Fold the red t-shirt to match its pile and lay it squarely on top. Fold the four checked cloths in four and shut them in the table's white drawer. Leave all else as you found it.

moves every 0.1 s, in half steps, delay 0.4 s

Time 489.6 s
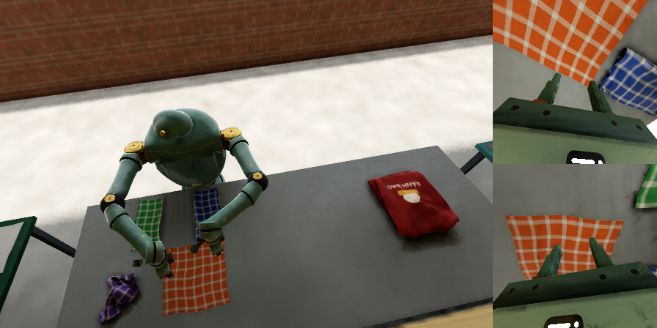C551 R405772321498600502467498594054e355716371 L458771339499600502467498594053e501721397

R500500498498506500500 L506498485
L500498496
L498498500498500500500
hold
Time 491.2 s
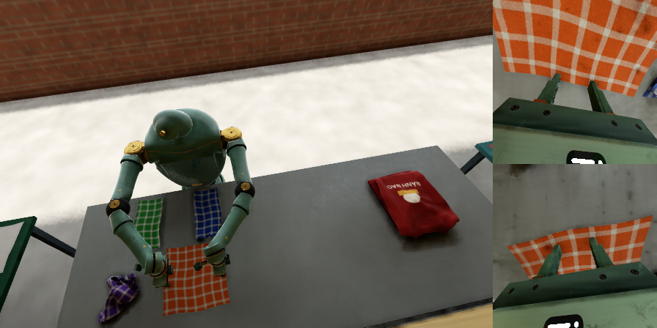C551 R401786316500600500484500599054e355726371 L460786325500600500484500599053e487731393

hold
hold
R502498500 L502498500
hold
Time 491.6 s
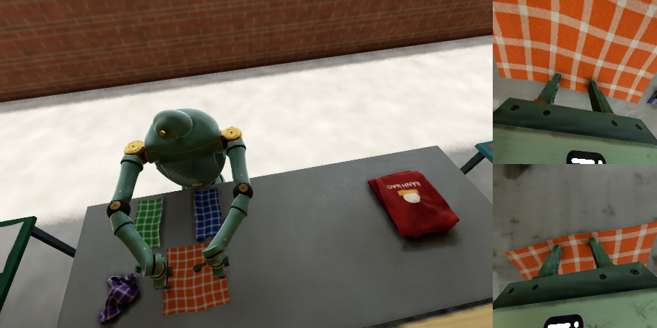C551 R400788315500600500484500599054e355727371 L459788325500600499484501599053e487732393

hold
R500498502
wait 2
R500500502 L500500500
R500504502 L500502500
R500506502 L500504502
R500506500500500500492 L500504502500500500494
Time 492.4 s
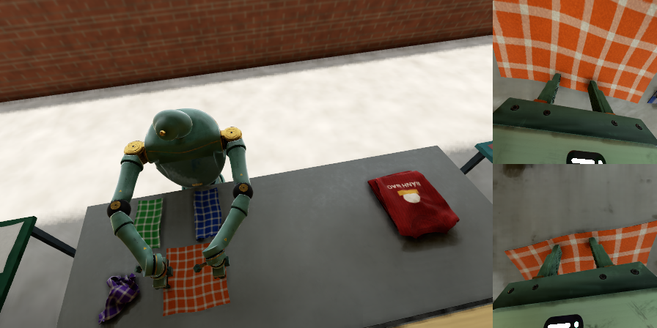C551 R401788315500600500484500599054e355727371 L459788325500600499484501599053e487732393

L500506500
L500506500
R500506500500500500500
R500506500500500500495 L500506500500500500492
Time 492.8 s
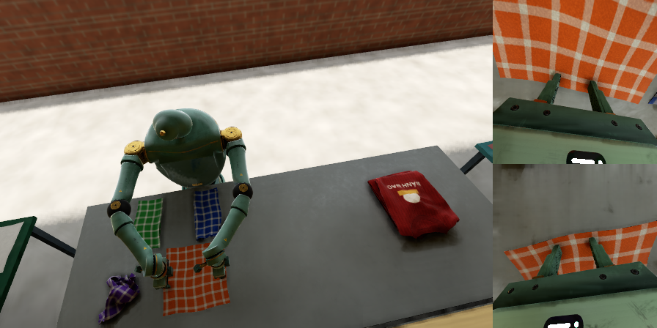C551 R401788315500600500484500599046e355727371 L460789325500600499484501599047e487732393

hold
R498506500500500500493 L500504500498500500494
hold
R498506500500500500494 L500504500500500500494
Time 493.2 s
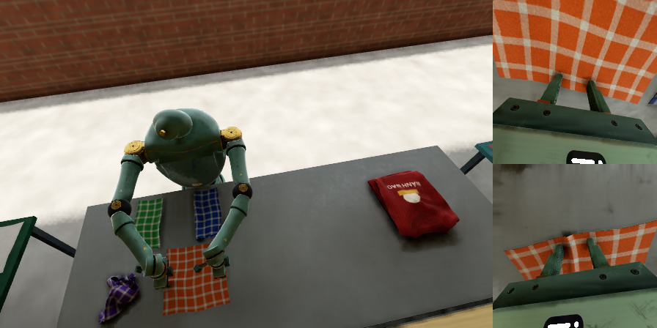C551 R401788316500600500484500599041e356727371 L460789325500600500484500599039e486732393

hold
R500504500500500500494 L500504500500500500494
hold
R500506498500500500494 L500504500500500500494
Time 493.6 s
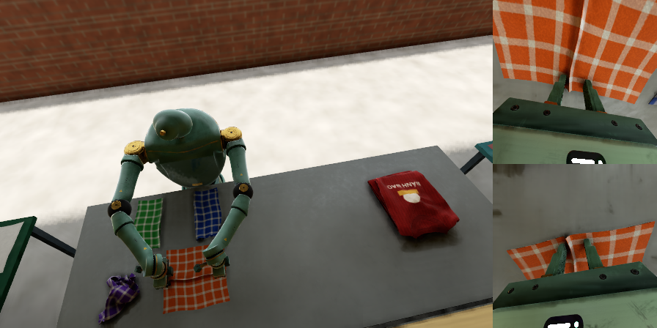C551 R401788316500600500484500599028e355727371 L459789325500600499484501599028e487732393

hold
R498506500500500500494 L500504500500500500494
hold
R498506500500502500496 L500506500500500500497
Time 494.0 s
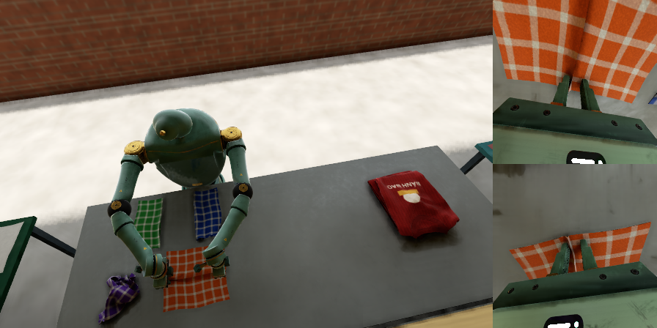C551 R401788315500600500483500599017e355727371 L459789325500600499484501599016e487732393

hold
R498506500500500500495 L500504500500500500495
hold
hold
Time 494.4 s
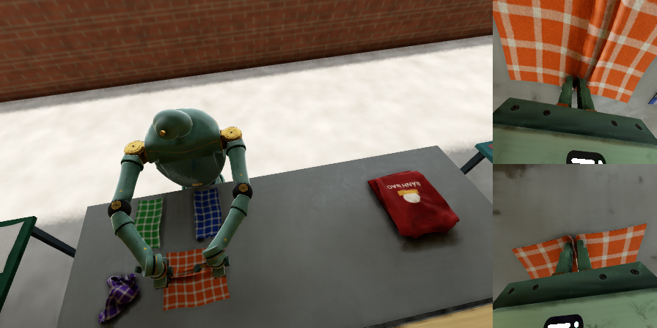C551 R401788316500600500484500599004e355727371 L459789325500600499484501599006e486732393

hold
L500506500
hold
hold
L500504500
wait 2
R498492500 L500490500
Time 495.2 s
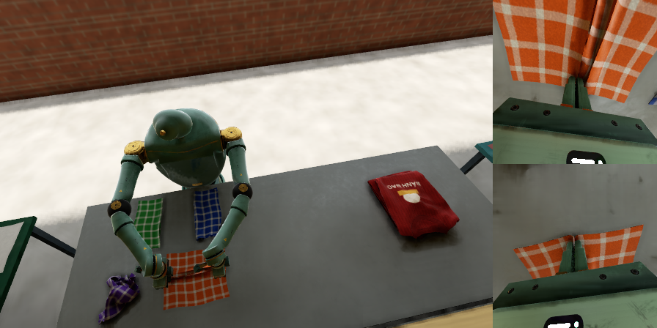C551 R401788316500600500484500599003e355727371 L459789325500600499484501599003e486732393

R496478500500502502500 L500474500500498502500
R496456500 L500452502
R498438504 L500436504
R497432506 L499432506502500500500
R497432506 L499432506
R497432508 L499430508
R499430510 L499430510
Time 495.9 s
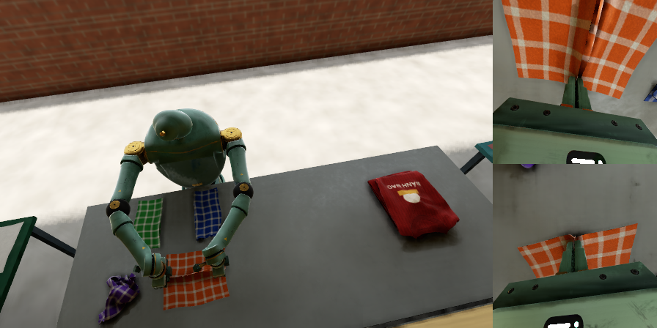C551 R400782315500600500484500599003e354722371 L459782325499600499484501599003e488728393

R499430512 L498432514
R496434514500498502500 L496434518500498500500
R498444516500488502500 L495442530500488500500
R500452520500478500500 L493452543500478500500
